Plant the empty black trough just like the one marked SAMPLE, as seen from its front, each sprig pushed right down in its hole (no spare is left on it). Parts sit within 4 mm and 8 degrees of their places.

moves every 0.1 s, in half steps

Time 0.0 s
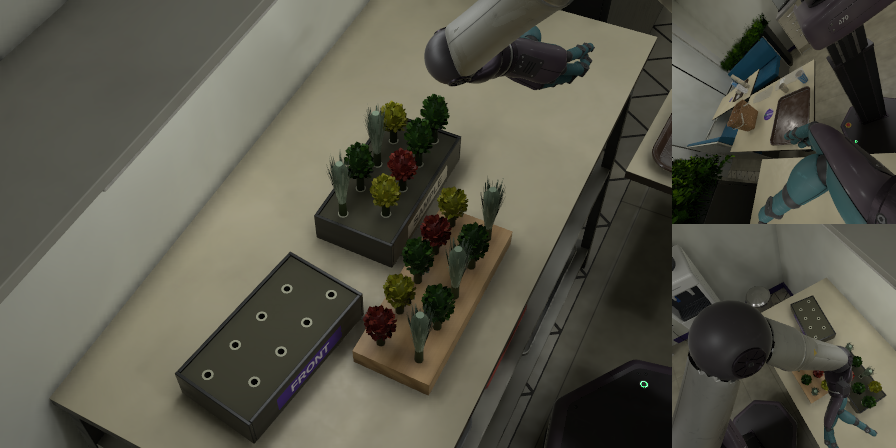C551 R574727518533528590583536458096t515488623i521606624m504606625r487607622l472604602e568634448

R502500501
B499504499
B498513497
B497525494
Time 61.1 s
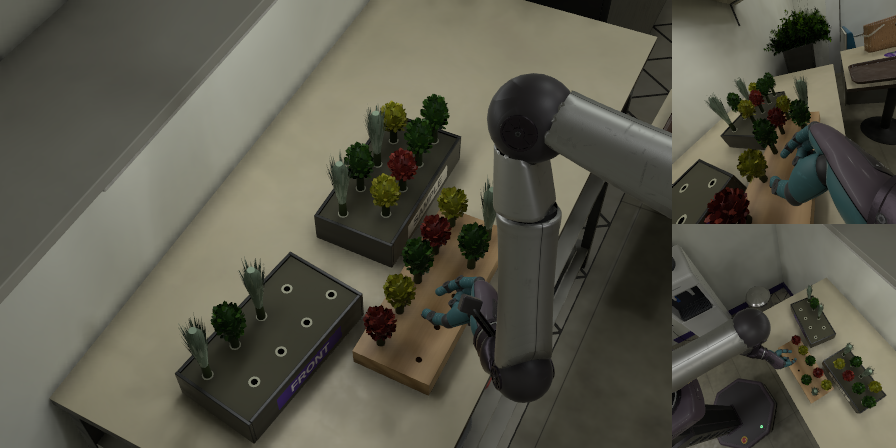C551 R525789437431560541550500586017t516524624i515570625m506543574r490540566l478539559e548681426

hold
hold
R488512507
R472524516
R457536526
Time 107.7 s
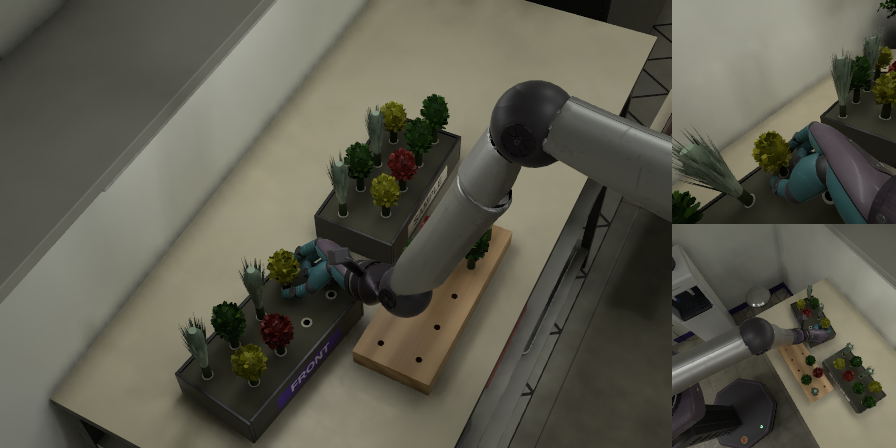C551 R467794454420560496495500600019t515524625i515570626m506545570r490540562l479538557e550686429

Rm500500502r500500502l500500502
Rm500500502r500500502
R504496500m500500502
R516488502r500500502l500501501
R531478503m500500502
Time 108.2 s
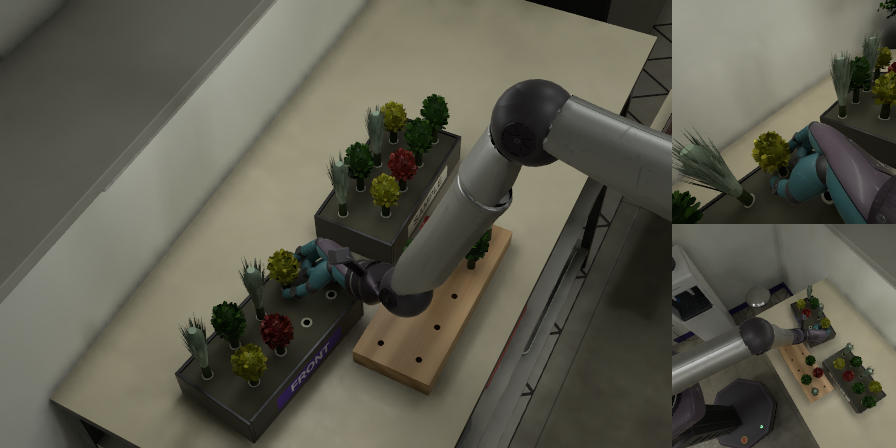C551 R468793454420560496495500600018t515524625i515570626m506545572r491539565l479538559e550686430

R545466504r500501501
R555454502m500499501
R565438502498504501500m500499501
R577424504498508501500
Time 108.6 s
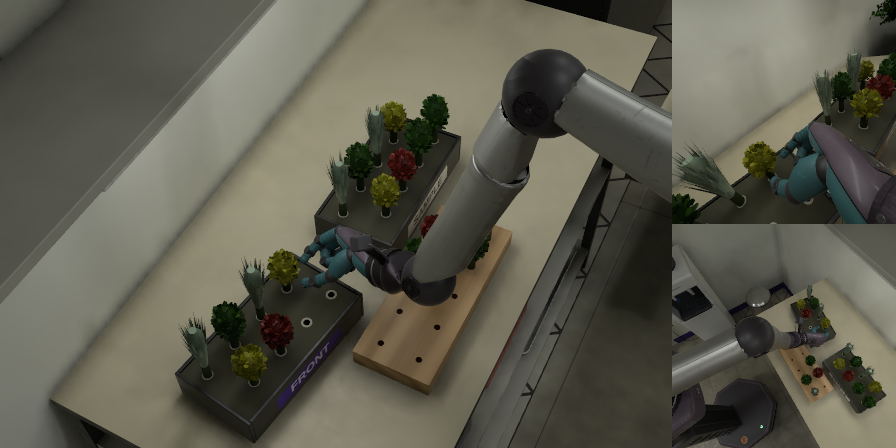C551 R477786454420560496496500600018t515524625i515569626m506544574r491540566l478539559e554676433

R585416503500510500500
R594416503500512500500
R602420502500516500500
R608428502500518500500
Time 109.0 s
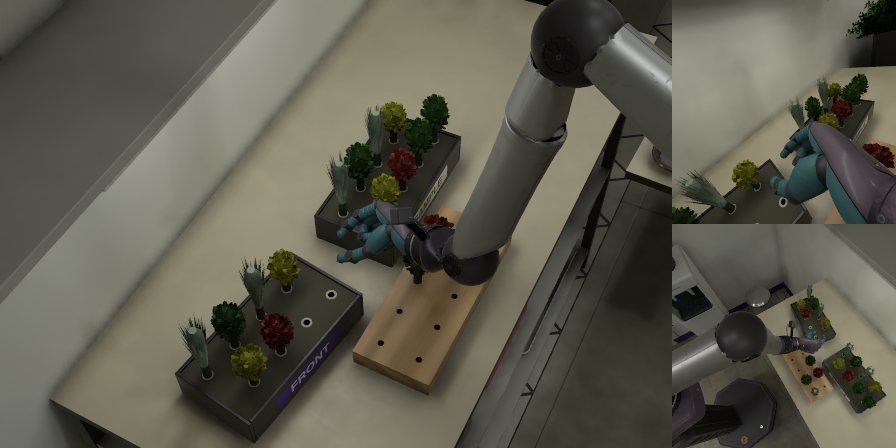C551 R493771455420560502503500600017t515524625i515569626m506543574r491540566l478539559e560659435

R615442502500518500500
R620456504500520500500
R624474504500520500500
R626492503500520500500
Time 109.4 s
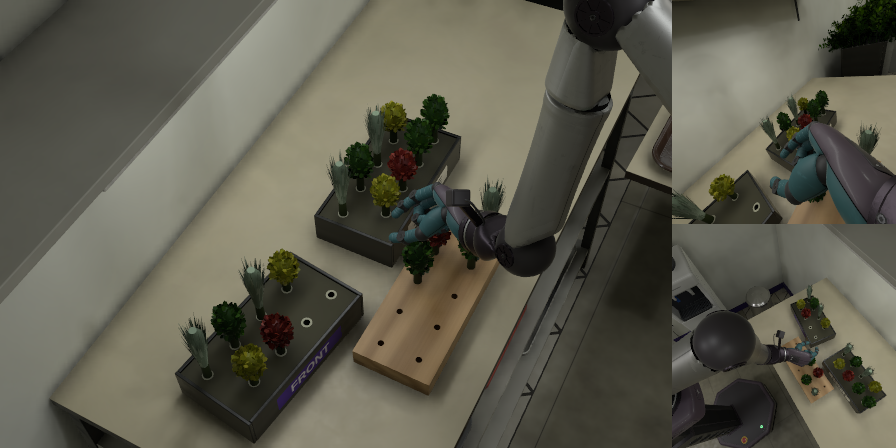C551 R514763456421560512515500599017t515524625i515569626m506543574r491540566l478539559e567649436

R626510503500520500500
R626524503500520500500
R623538505502518499500
R616548505502518499500
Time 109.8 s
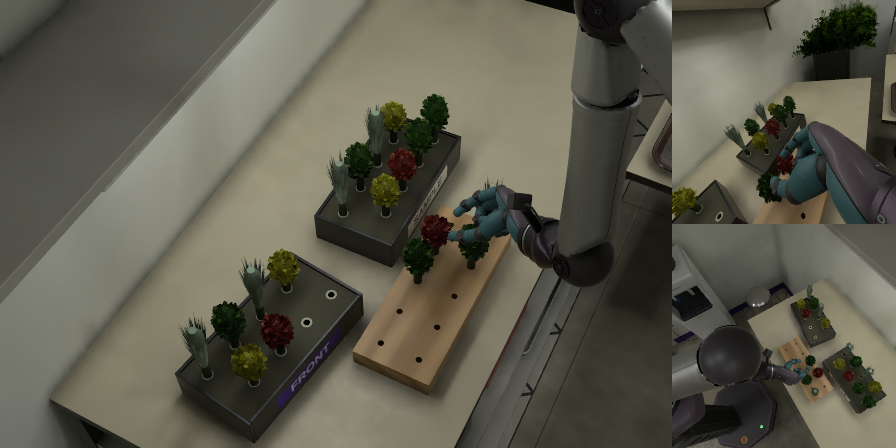C551 R536766457423560521527500596017t515524625i515569626m506543574r491540566l478539559e571654442

R606562507500516500500
R594572508500516500500
R573580510500512500500
R549580509500510500500
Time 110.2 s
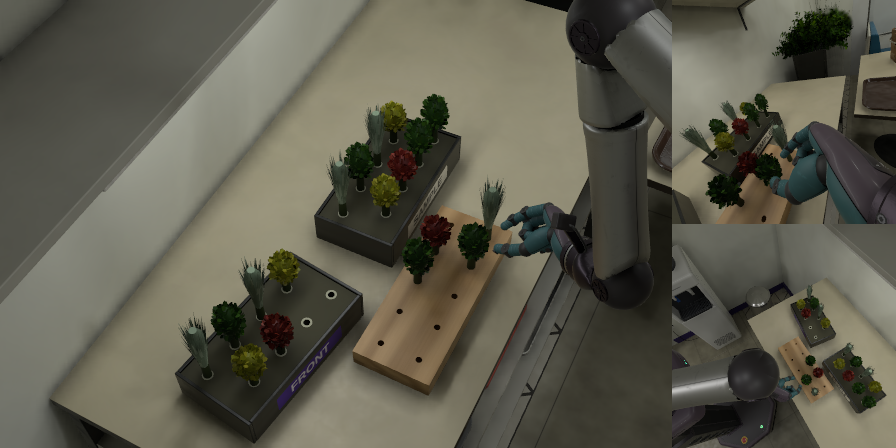C551 R554778458426560529536500593017t515524625i515569626m506543574r491540566l478539559e572670449

R523568508
R507552506
R500530504
hold
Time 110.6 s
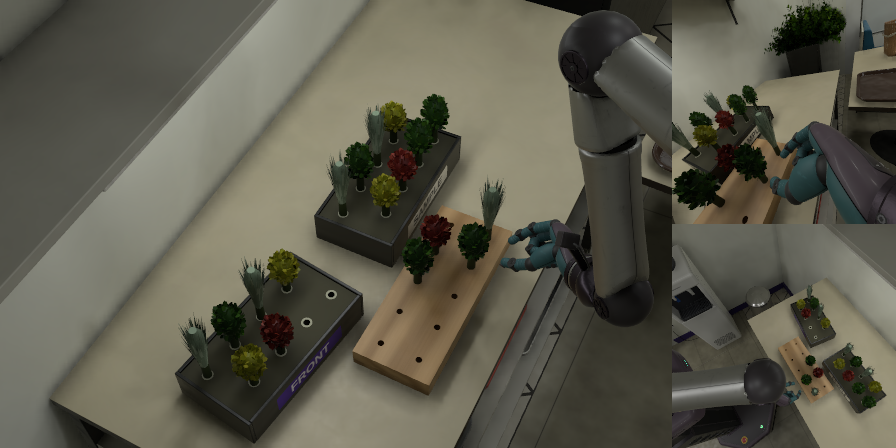C551 R556789460426560531538500592017t515524625i515569626m506543574r491540566l478539559e572681451

hold
hold
R486510503
R470524510
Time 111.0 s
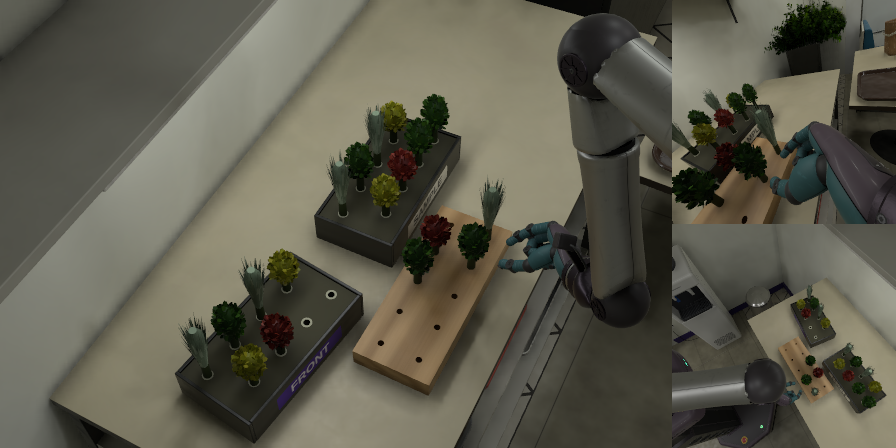C551 R555790460426560530538500592017t515524625i515569626m506543574r491540566l478539559e572682451

R452538515
R447542519
R455538516
R464528512
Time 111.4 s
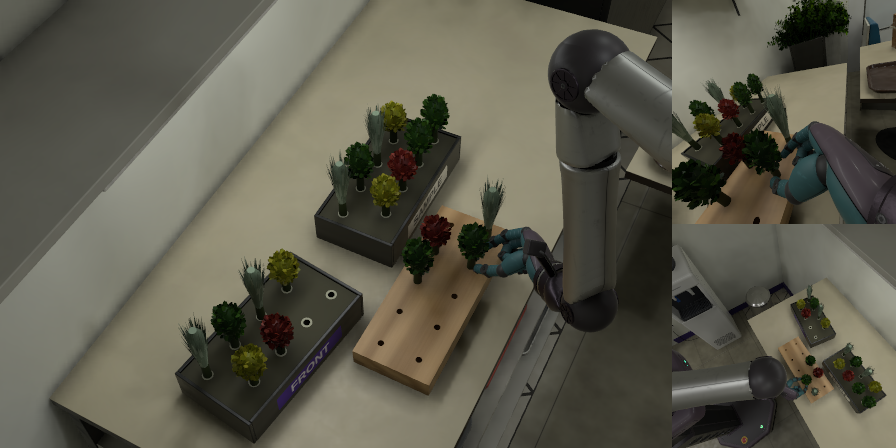C551 R546797464426560531538500592017t515524625i515569626m506543574r491540566l478539559e569686450

R478520509
R487512505
R493506503
R498502501
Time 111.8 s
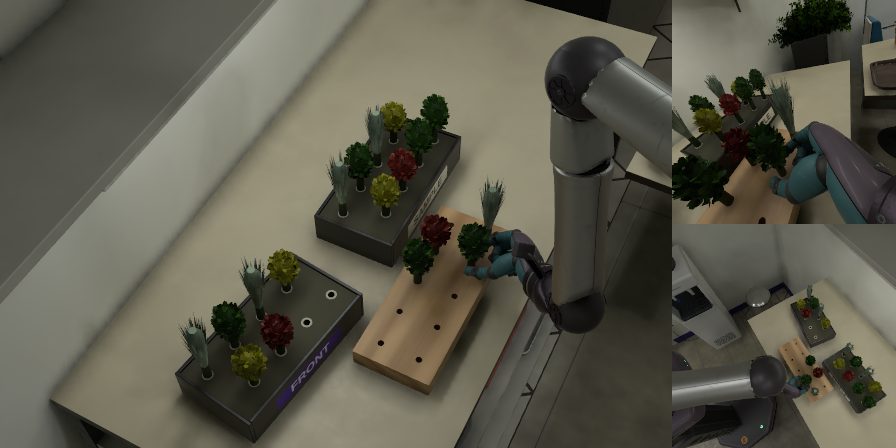C551 R543800465426560531538500592017t515524625i515569626m506543574r491540566l478539559e568688449

hold
hold
Rt501506500i500495500
hold
Rt500506500i500494500
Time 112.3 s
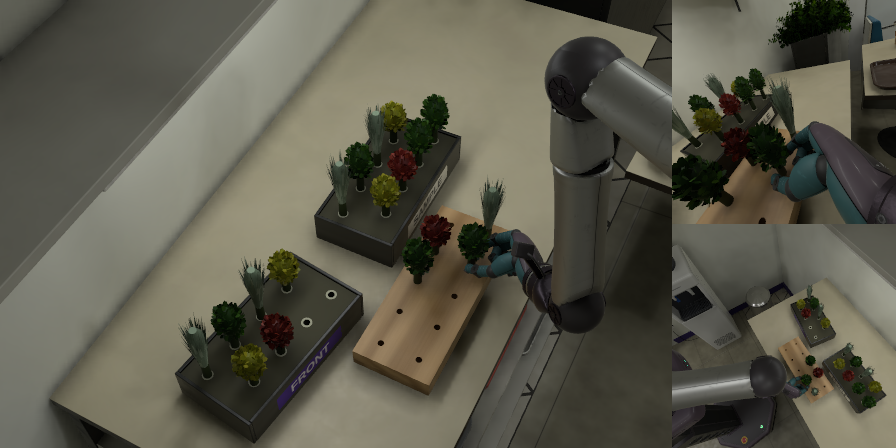C551 R543800465426560530538500592011t515529625i515565626m506543574r491540566l478539559e568688449

Rt500505500i500494500
Rt499505500i500494500
Rt500505500i501494500
R502498499t500505500i501494500
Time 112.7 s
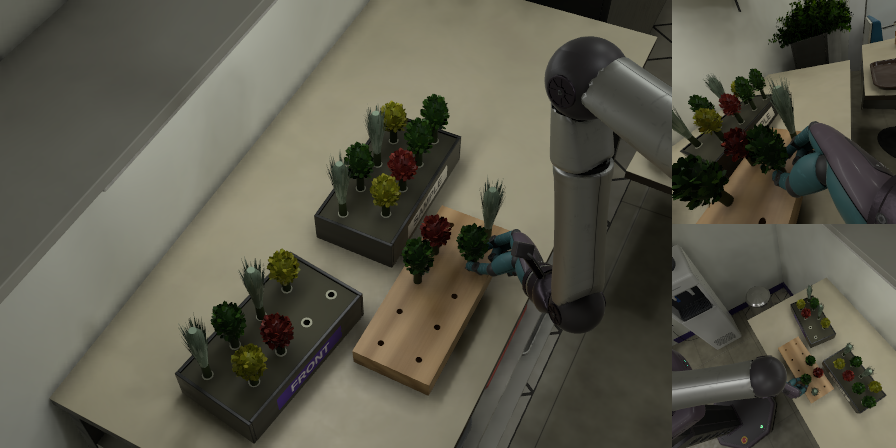C551 R543800465426560531538500592003t515534625i516560626m506543574r491540566l478539559e568688449

Rt500502499i500497499
Rt501506498i501493498m500500499r499500499l500500499
Rt501509496i502490496m500500497r500500497l501500497
hold
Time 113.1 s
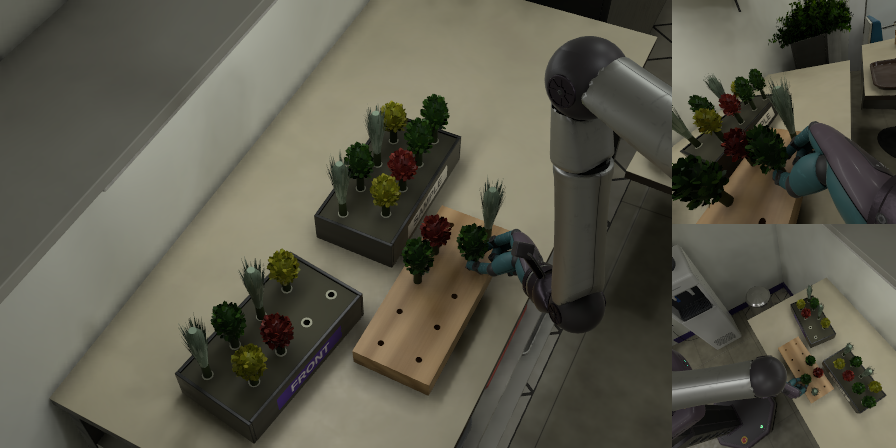C551 R543800465426560531538500592001t515534624i516558626m506544573r490540564l479539558e568688449

Rt501510497m500500497r500500497
Ri501491497m500500497r500500497l501500498
Rm500500497l500500498
Rm500500497r500500497l500500498
Rm500500497r500500497l500500498
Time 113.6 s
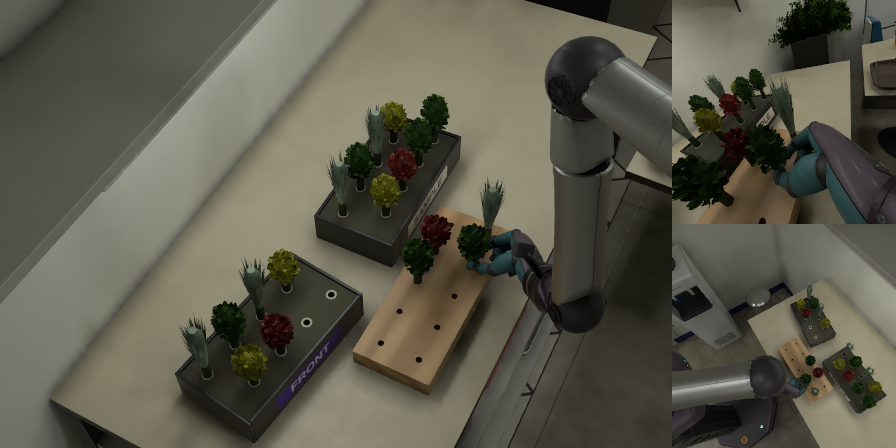C551 R543800465426560531538500592001t515535624i516558626m507544569r491540561l479539555e568688449

Rl501499500
Rl501499500
Rm500500499
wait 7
R502484499
R502466499
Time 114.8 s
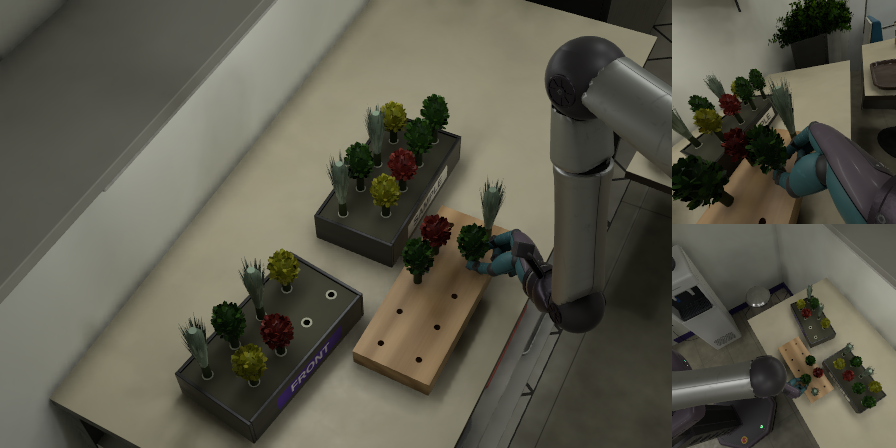C551 R543799465426560530538500592001t515535624i516558626m507544566r491540559l479538554e568688449

R502450499
R501440497
R498420494500496500500
R492400490500490500500
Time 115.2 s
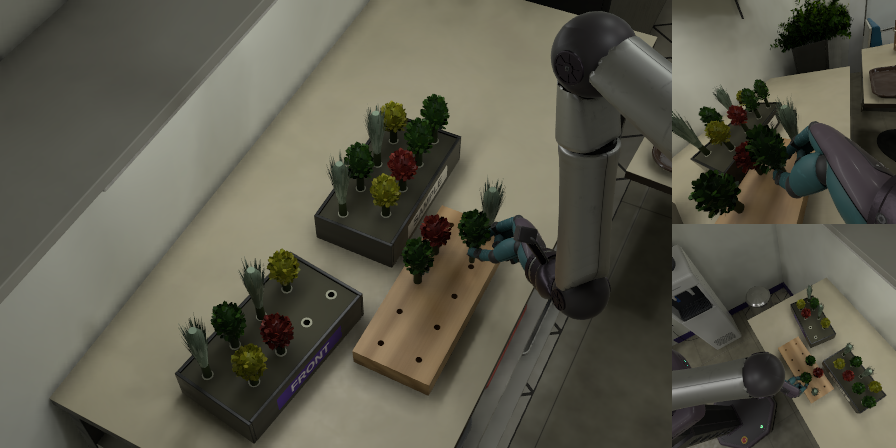C551 R543789465426561530538500593001t515535624i516558626m507544566r491540559l479538554e569677449

R474390483500484500500
R455392473500478500500
R427410462500476500500
R408432457500474500500
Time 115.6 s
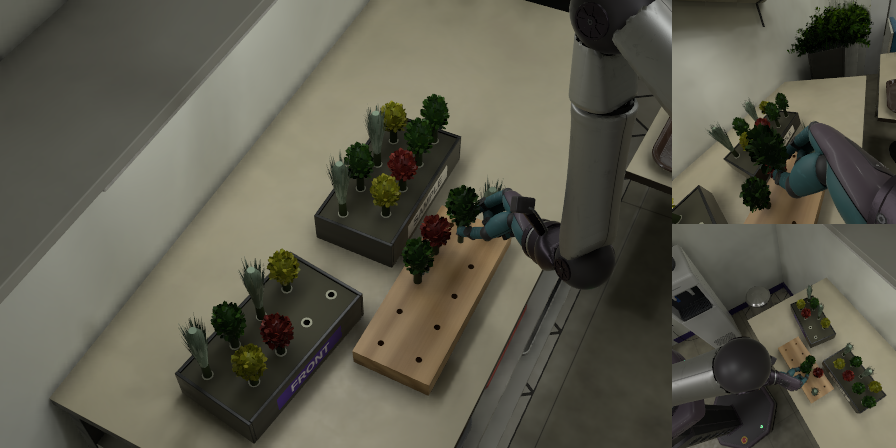C551 R535770460424561521527500596001t515535624i516558626m507544566r491540559l479538554e571657444

R390458451500472500500
R382476452500470500500
R378494454500470500500
R378508458500470500500
